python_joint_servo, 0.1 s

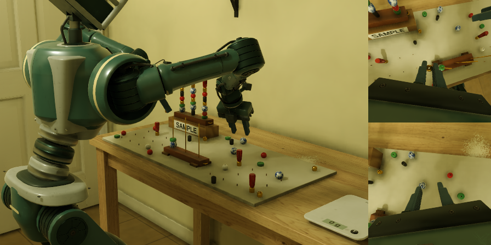R joints 108 30 -123 97 -103 44 54, 573 -113 111, 47 17 -87, 35 -94 1, 39. L joints 114 48 -116 128 -108 57 58, 442 128 166, 45 -22 -87, -46 -89 -1, 15. Torso joints 325. Base. Camera -619 -1265 590, 61 75 -26, 77 -63 -1
right.servo_j([1.880, 0.530, -2.153, 1.687, -1.802, 0.770, 0.947])
right.gripper.move(0.039)
left.servo_j([1.996, 0.846, -2.023, 2.232, -1.883, 0.988, 1.013])
left.gripper.move(0.015)
torso.move(0.325)
base.move(0.000, 0.000, 0.000)

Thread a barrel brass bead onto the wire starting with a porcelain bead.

right.servo_j([1.815, 0.546, -2.155, 1.546, -1.739, 0.713, 0.781])
left.servo_j([2.018, 0.738, -1.985, 2.276, -1.883, 1.040, 1.192])
left.gripper.move(0.011)
torso.move(0.324)
